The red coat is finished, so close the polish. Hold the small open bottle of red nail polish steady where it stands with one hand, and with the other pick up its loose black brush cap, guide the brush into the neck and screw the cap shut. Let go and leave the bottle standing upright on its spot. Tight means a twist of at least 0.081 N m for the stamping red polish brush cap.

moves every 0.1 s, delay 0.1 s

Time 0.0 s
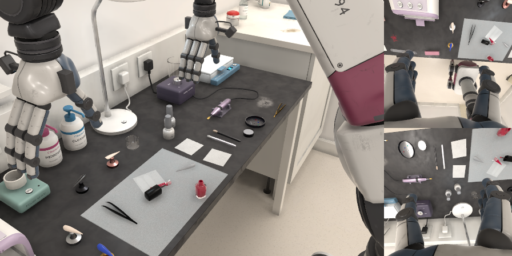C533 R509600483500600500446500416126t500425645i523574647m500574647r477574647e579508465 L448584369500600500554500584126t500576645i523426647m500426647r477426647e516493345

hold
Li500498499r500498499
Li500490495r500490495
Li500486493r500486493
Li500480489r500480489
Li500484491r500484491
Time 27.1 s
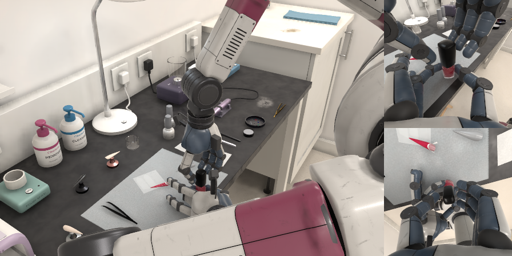C533 R506643418500600500566500575035t500474644i523525647m500526647r477525646e549519432 L507654416478531592597514518020t500520644i523422645m500482646r477423645e477592312

R500500500500445500500e503510525
R500500500500444500500
R500500500500444500500
R501500500500445500500e503514523
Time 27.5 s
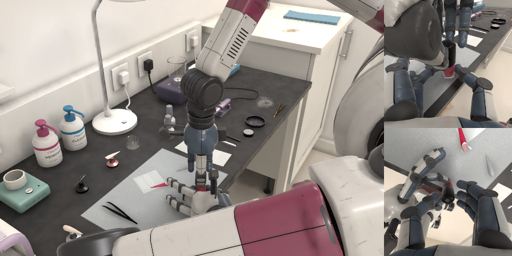C533 R507643418500600500489500599035t500474644i523526647m500526647r477525646e551523442 L507654416478531592597514518020t500520644i523422645m500482646r477423645e477592312

R501500500500445500500t500499501
R500501501500445500500
R500500500500444500500e504513518
R500500500500444500500
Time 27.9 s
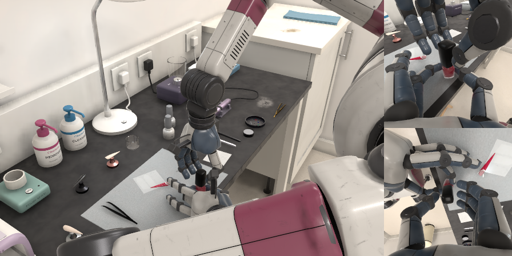C533 R507643418500600500419500558035t500473645i523525647m500526647r477525646e552528450 L507654416478531592597514518020t500520644i523422645m500482646r477423645e477592312

R500500501500445500500
R500501500500445499500e503514514
R500500501500444499500
R500500501500444500500
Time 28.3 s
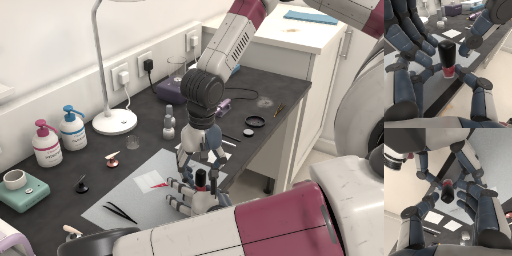C533 R507643418500600500402500478036t500472645i523525647m500526647r477525646e554533457 L507654416478531592597514518020t500520644i523422645m500482646r477423645e477592312

R500500500500444500500e503511510
R500500499500444500500
R500500501500445500500e503511509
R500500500500444500500
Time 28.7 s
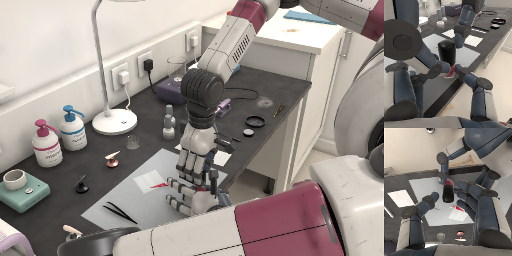C533 R507642418500600500452500413036t500472645i523525647m500526647r477525646e555538461 L507654416478531592597514518020t500520644i523422645m500482646r477423645e477592312

R499500500500444500500
R499501500500448500500e501509505
R500500500500458500500
R500500500500471500500
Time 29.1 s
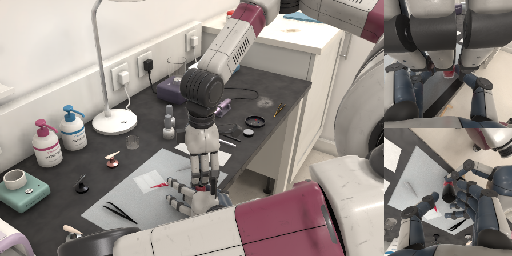C533 R507643418500600500528500404036t500472645i523525647m500526647r477525646e556542464 L507654416478531592597514518020t500520644i523422645m500482646r477423645e477592312

R500500500500486500500
R500500500500496500500
hold
R500500500
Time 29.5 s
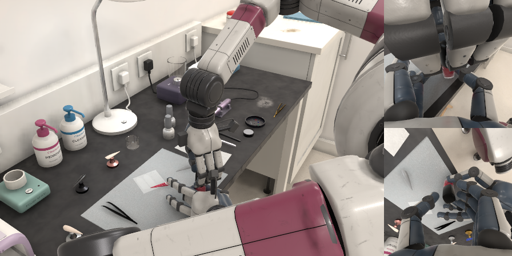C533 R507643418500600500546500411036t500472645i523525647m500526647r477525646e556543465 L507654416478531592597514518020t500520644i523422645m500482646r477423645e477592312

Rt500505500i500495500m500496500r500496500
Rt500512500i500489500m500488500r500489500
Rt500504499i500498500m500498500r500499500
Rt500503500i500497500m500497500r500498500
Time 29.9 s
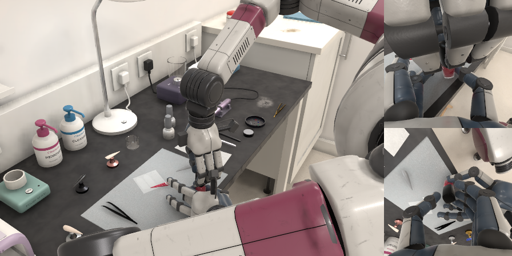C533 R507643418500600500546500411025t500478645i523520647m500520647r477520647e556543465 L507654416478531592597514518020t500520644i523422645m500482646r477423645e477592312

Rt500501499i500498499m500498499r500498500
Rt500506498i500495499m500495499
Rt500511497i500494499m500493499r500494499
Rt500513496i500494498m500492498r500494498
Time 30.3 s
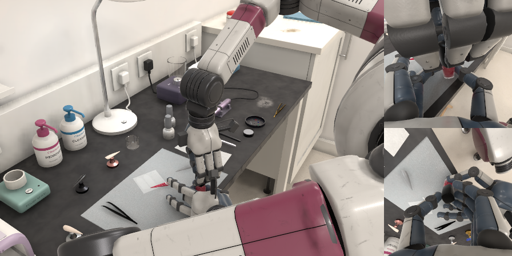C533 R507643418500600500546500411022t500480645i523517646m500520647r477518646e556543465 L507654416478531592597514518020t500520644i523422645m500482646r477423645e477592312

R500500500500502500500m500491497
R500500501500512500500i500496499m500488496e500500500
R500500502500524500500t500508497r500498500
R500500502500539500500m500487496e499495497
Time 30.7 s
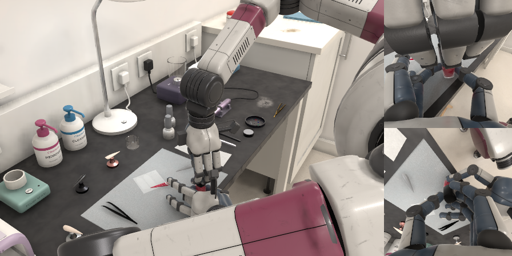C533 R507643418500600500535500406020t500484644i523512645m500522647r477513645e556543465 L507654416478531593597514518020t500520644i523422645m500482646r477423645e477592312

R501500501500550500500e499493496
R501500500500555500500e498493495
R501500500500556500500
R501500499500556500500e497491492
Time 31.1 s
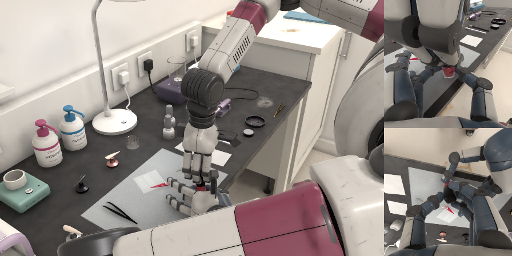C533 R507643419500600500462500408020t500484644i523511645m500522647r477512645e556540463 L507654416478531592597514518020t500520644i523422645m500482646r477423645e477592312

R501500499500556500500
R501500499500556500500e497491491
R501500499500556499500
R500500499500556499500e497491490
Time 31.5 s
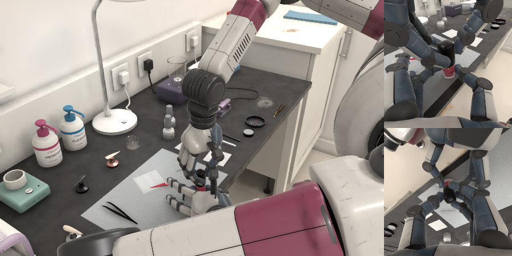C533 R507643418500600500406500467020t500484644i523511645m500522647r477512645e555535459 L507654416478531593597514518020t500520644i523422645m500482646r477423645e477592312

R500500498500556500500
R500500498500556500500
R499500498500555500500e496489485
R499500499500555500500m500486496
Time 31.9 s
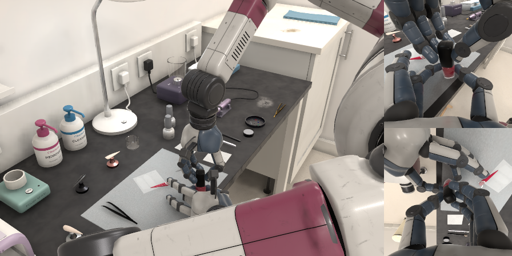C533 R507643418500600500413500549020t500484644i523511645m500522647r477512645e553530453 L507654416478531593597514518020t500520644i523422645m500482646r477423645e477592312

R499500500500556500500e496489483
R499500499500556500500 Lt500492498m500520491
R498500499500556500500e496490481
R498500500500556500500
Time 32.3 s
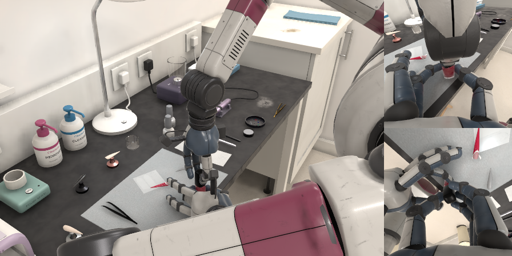C533 R507643417500600500478500598020t500484644i523511645m500521647r477512645e551525446 L507654416478531592597514518020t500521644i523422645m500483646r477423645e477592312

R498500500500556500500
R498500500500555500500e497490477
R499500500500553500500
R499500501500544500500
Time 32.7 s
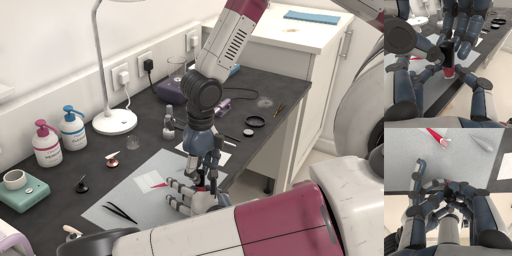C533 R506643417500600500558500581020t500484644i523511645m500522647r477512645e550521436 L506654416478531592597514518020t500521644i523422645m500483646r477423645e477592312

R499500501500532500500t500506498m500489497e499497490
R499500501500517500500t500502499m500496499
Rt500499500i500501500m500501500r500501500
Rt500498500i500502500m500502500r500502500
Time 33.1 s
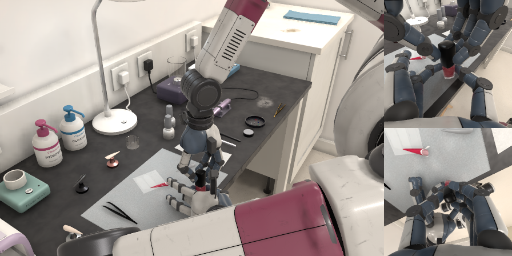C533 R506643418500600500585500552021t500484644i523511645m500522647r477512645e549519431 L507654416478531592597514518020t500521644i523422645m500483646r477423645e477592312

Rt500496500i500504500m500503500r500504500
Rt500495500i500505500m500504500r500505500
Rt500492500i500511501m500505499r500510501
Ri500511501m500503499r500510501
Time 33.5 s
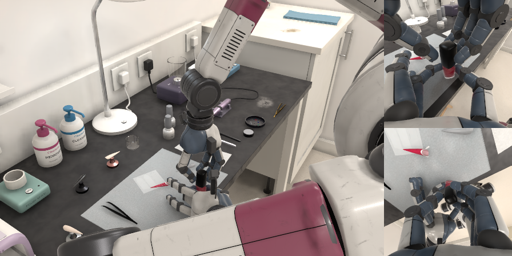C533 R506643418500600500585500552029t500480644i523514645m500526648r477516645e549519431 L507654416478531592597514518020t500522645i523422645m500483646r477423645e477592312

Rt500494500i500509501m500499499r500508501 Lt500490497m500518493
Rt500497501i500505501
R500500500500498500500t500498501
R501500500500489500500
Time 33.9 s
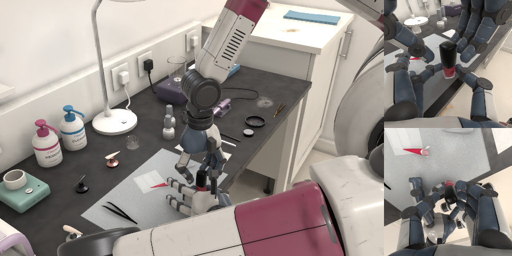C533 R506643418500600500585500553035t500474645i523524646m500527647r477524646e549519431 L507654416478531592597514518020t500522645i523422645m500483646r477423645e477592312

R502500500500478500500m500499500
R502500500500464500500
R501500500500453500500e503507521
R500500500500448500500
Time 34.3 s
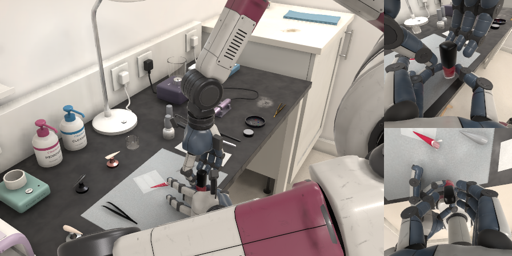C533 R507643418500600500556500583035t500473645i523525646m500526647r477525646e549520434 L507654416478531592597514518020t500522645i523422645m500483646r477423645e477592312

R500500501500448500500e503510522
R501500500500448500500
R501500500500448500500e504512523
R501501500500448500500
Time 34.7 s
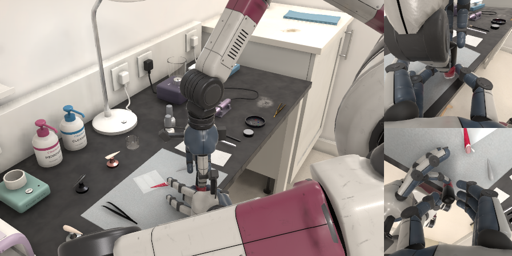C533 R507643418500600500480500598035t500473645i523525646m500526647r477525646e551524444 L507654416478531593597514518020t500522645i523422645m500483646r477423645e477592312

R500501501499448500500
R500499500500448500500e504512517
R500499500500448500500
R500501500500447500500
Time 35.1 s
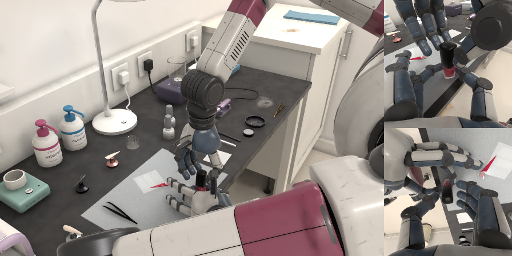C533 R507643418500600500417500555035t500473645i523525646m500526647r477525646e553530452 L507654416478531592597514518020t500522645i523422645m500483646r477423645e477592312

R500501500500447500500e503512513
R500500501500448500500
R500500501500450500500
R500500500500459500500e502509508
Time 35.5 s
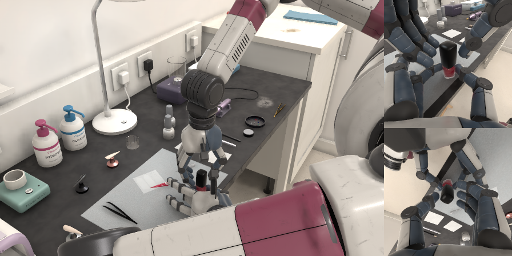C533 R507643418500600500402500479035t500473645i523525646m500526647r477525646e554534458 L507654416478531592597514518020t500522645i523422645m500483646r477423645e477592312

R500500500500470500500
R500500500500484500500
R500500500500495500500
hold
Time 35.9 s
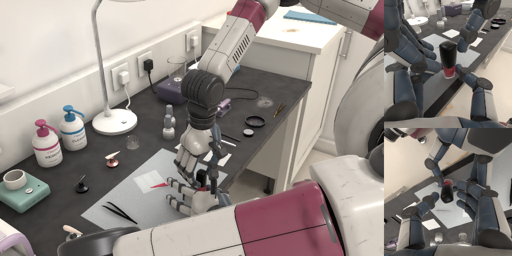C533 R507643418500600500417500445035t500473645i523525646m500526647r477525646e555537460 L507654416478531592597514518020t500522645i523422645m500483646r477423645e477592312

hold
Rt500502499i500499500m500499500r500500501 Lt500489496
Rt500511499i500491500m500490500r500491500 Lt500486495m500521490
Rt500503499i500499500m500499500r500499500
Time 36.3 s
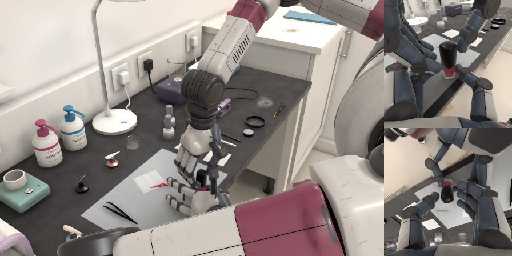C533 R507643418500600500417500445034t500474645i523525646m500525646r477525647e555537460 L507654416478531592597514518020t500522645i523422645m500483646r477423645e477592312

Rt500501500i500499500m500499500r500499500 Lt500486495m500522490
Rt500504500i500495500m500495500r500495500
Rt500504500i500495500m500495500r500495500
Rm500495500
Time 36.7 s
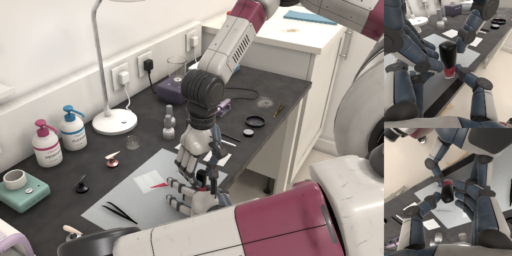C533 R507643418500600500416500445024t500478645i523520647m500520647r477520647e555537460 L507654416478531592597514518020t500521644i523422645m500483646r477423645e477592312

Rt500501500m500499500
Rt500505498i500498499m500496498r500498499
Rt500511496i500496498m500493497r500495498
Rt500515494i500494498m500491497r500494498
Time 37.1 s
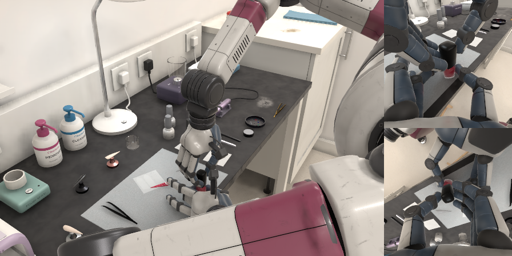C533 R507643418500600500416500445022t500480645i523516646m500519647r477516646e555537460 L507654416478531592597514518020t500521644i523422645m500483646r477423645e477592312

R500500500500508500500t500513495
R501500500500520500500i500496499m500489497r500496499
R501500500500534500500m500487496e499495496
R501500499500547500500
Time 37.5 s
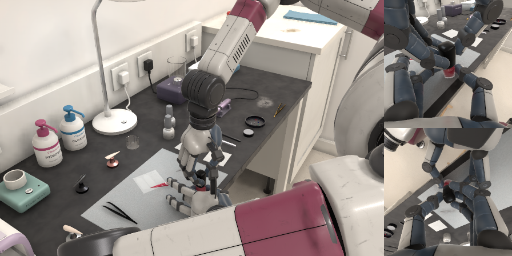C533 R507643418500600500407500463020t500483644i523511644m500521647r477511644e554536459 L507654416478531593597513518020t500521644i523422645m500483646r477423645e477592312

R500500499500554499500i500499500
R500500498500555499500t500511496e496491488
R499500498500555500500
R499500499500555500500e497488486
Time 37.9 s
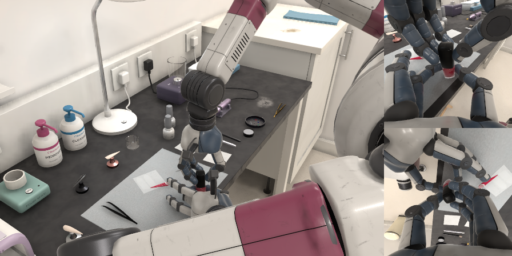C533 R507643418500600500409500541019t500483644i523510644m500520647r477510644e553532455 L507654416478531592597513518020t500521644i523422645m500483646r477423645e477592312

R499500499500547500500
R499500499500536500500
R499500500500527500500e499495493
R499499500500521500500
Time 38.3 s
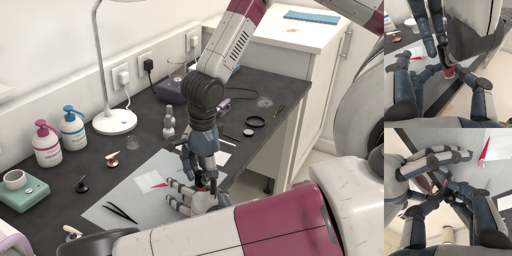C533 R507643417500600500452500588019t500484644i523510644m500521647r477510644e552527449 L507654416478531592597513518020t500520644i523422645m500483646r477423645e477592312

R500500500500518500500
R499500499500517500500
R499500499500518500500i500499500m500485496r500499500
R499500500500518500500
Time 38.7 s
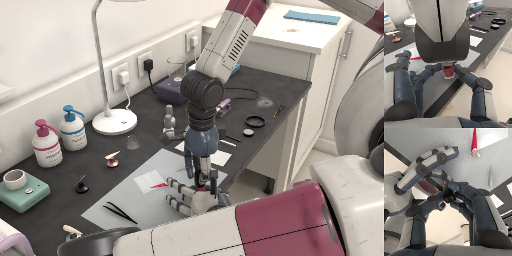C533 R507643417500600500478500598019t500484644i523510644m500521647r477510644e551526446 L507654416479531593597513518020t500520644i523422645m500482647r477423645e477592312

R500500500500518500500e500498498
R500500500500518500500 Lt500489497m500525489
R499500500500518500500
R499500500500518500500
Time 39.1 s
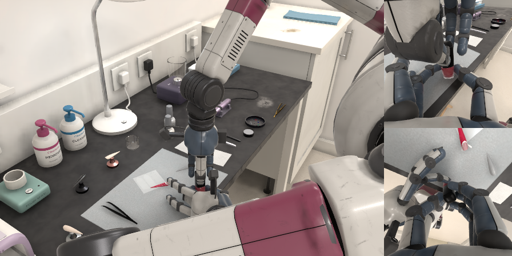C533 R507643417500600500506500600020t500484644i523509644m500521647r477509644e551524443 L507654416479531593597514518019t500519643i523422645m500482647r477423645e477592312

R499500500499518500500
R499500500499518500500t500510497m500483495r500499500
R500500500500514500500
R500500500500509500500 Lt500491497m500526487
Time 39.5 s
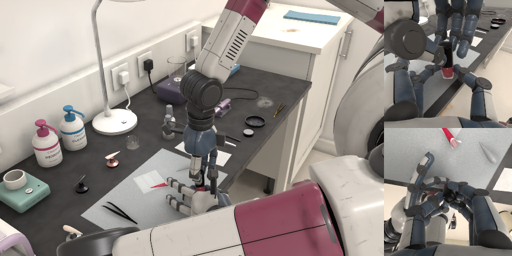C533 R506643417500600500531500595020t500484644i523509644m500521648r477509644e550523440 L507654416479531593597514518019t500518643i523422645m500481647r477423645e477592312

R500500500500507500500
R500500500500507500500
R500500500500506500500
R500500500500498500500 L500500500500500500500
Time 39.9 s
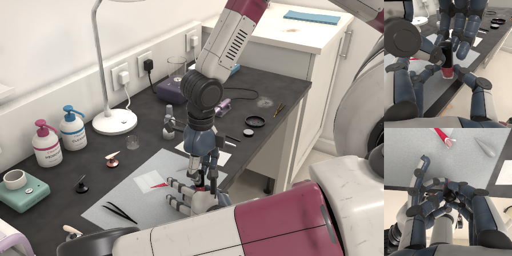C533 R506643417500600500541500591019t500484644i523509644m500521648r477508644e550522438 L507654416479531593597514518019t500518643i523422645m500481647r477423645e477592312

hold
hold
hold
hold
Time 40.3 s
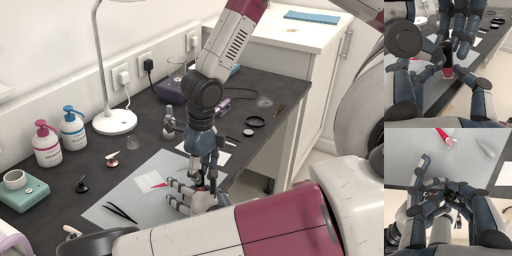C533 R506643417500600500538500592019t500484644i523509644m500521648r477508644e550522438 L507654416479531593598513517019t500518643i523422645m500482647r477423645e477592312

Rt500507498i500499500m500488497
Rt500502499i500499500m500497499
Rt500499500i500501500m500501500r500501500
Rt500497500i500503500m500502500r500503500
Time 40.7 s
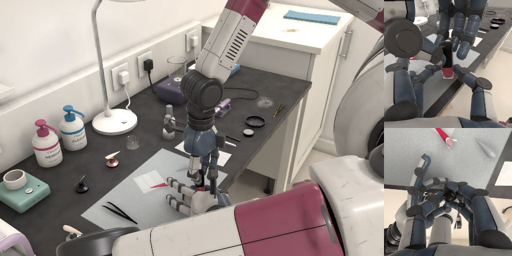C533 R506643417500600500538500592021t500484644i523508644m500522648r477508644e550522438 L507654416479531593598513517019t500518643i523422645m500482647r477423645e477592312

Rt500496500i500505500m500503500r500504500
Rt500494500i500509501m500504500r500508501
Rt500489500i500514502m500508499r500514502
Rt500491500i500513502m500504499r500514502
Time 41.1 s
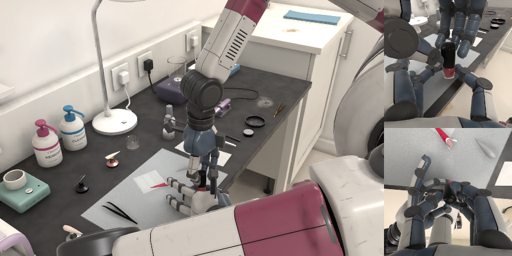C533 R506643417500600500539500592029t500479645i523515645m500526648r477513644e550522438 L507654416479531593598514518019t500521644i523422645m500484646r477423645e477592312

Rm500500499
Ri500505501r500506501 Lt500487496m500523490
R500498500t500495500i500507500m500502499r500508500 Lt500491498m500515494
R500491500t500494500i500508500m500505499r500508500 Lt500498500m500504499
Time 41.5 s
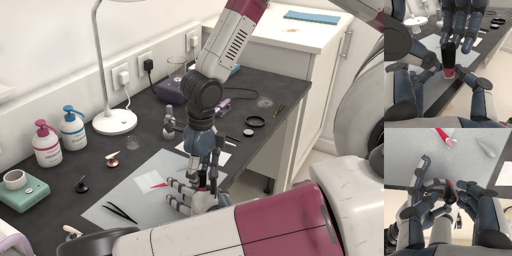C533 R506643417500600500539500592039t500472645i523526646m500528647r477526646e550522438 L507654416479531593597514518020t500521645i523422645m500484646r477423645e477592312

R501480500 Lt500501500m500499500
R503468500m500503500 Lt500502500m500498500
R507461500e520474507 Lt500503499m500497499
R517462499e524472508 Lt500505500i500497499m500494500r500497499
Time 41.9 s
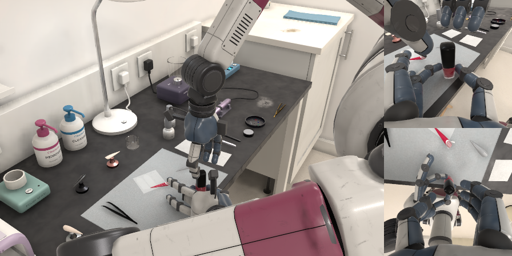C533 R507633417500600500539500592048t500466645i523533646m500533646r477533646e554516439 L507654416479531593597514518024t500523645i523422645m500481646r477423645e477592312

R525466499e526471505 L501500498t500505500i500491495m500494500r500490495
R527472499e526474504 L502498493t500513500i500486492m500486501r500483491
R524478499e522480503 L503494487t500511500i500483489m500487500r500484490
R517486499 L504491479i500487491m500490500r500485490
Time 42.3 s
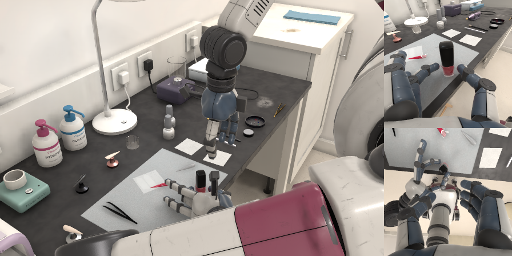C533 R518619417499600500539500592049t500466645i523533646m500533646r477533646e565503441 L507654414479531593597514518041t500530645i523413640m500472646r477411639e477592311

R510492500 L505488473i500489491m500495500r500490492
L507485472i500493494r500493495
L506483474i500495496r500496497
R500500500 L505483478i500497498
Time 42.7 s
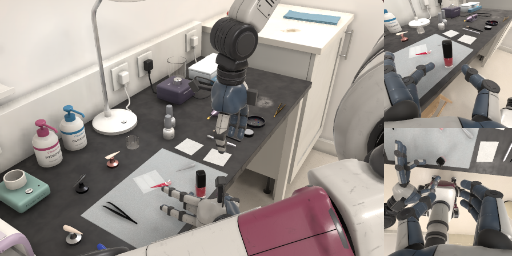C533 R521616417500600500539500592049t500466645i523533646m500533646r477533646e570499442 L510648403479532592597514518054t500536645i523400631m500465646r477399630e476588301

L504485482
L503490488
L502494494
L501498498
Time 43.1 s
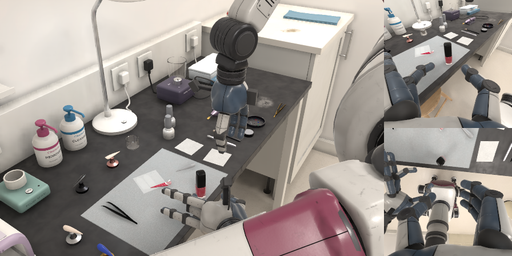C533 R521616417500600500539500592049t500466645i523533646m500533646r477533646e570499442 L511642396479531592597514518054t500537645i523397629m500465646r477397629e476584293

hold
hold
L500500500
hold
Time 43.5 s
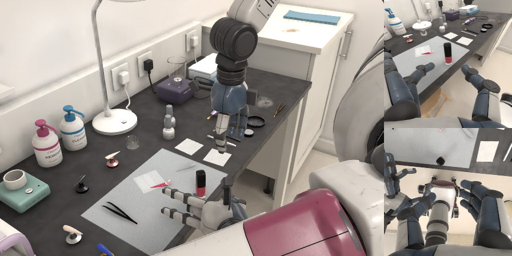C533 R521616417500600500539500592049t500466645i523533646m500533646r477533646e570499442 L512642396479531593597514518054t500537645i523398629m500465646r477397629e476584292

hold
hold
hold
hold
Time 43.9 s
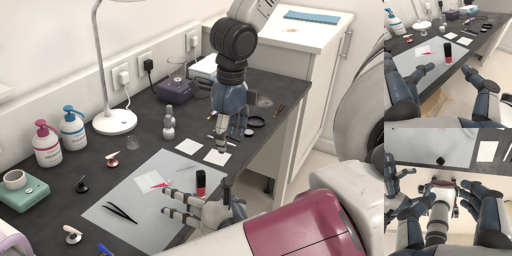C533 R521616417500600500539500592049t500466645i523533646m500533646r477533646e570499442 L512642396479531593597514518054t500537645i523398629m500465646r477397629e476584292

hold
hold
hold
hold
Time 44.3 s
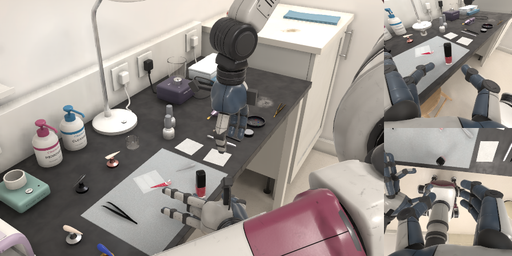C533 R521616417500600500539500592049t500466645i523533646m500533646r477533646e570499442 L512642396479531593597514518054t500537645i523398629m500465646r477397629e476584292

hold
hold
hold
hold
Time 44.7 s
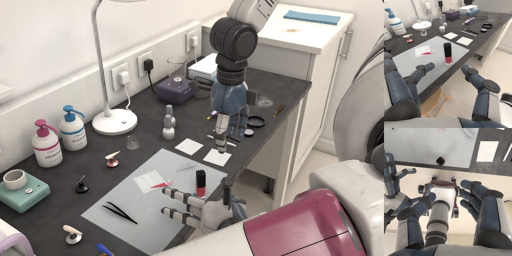C533 R521616417500600500539500592049t500466645i523533646m500533646r477533646e570499442 L512642396479531593597514518054t500537645i523398629m500465646r477397629e476584292

done
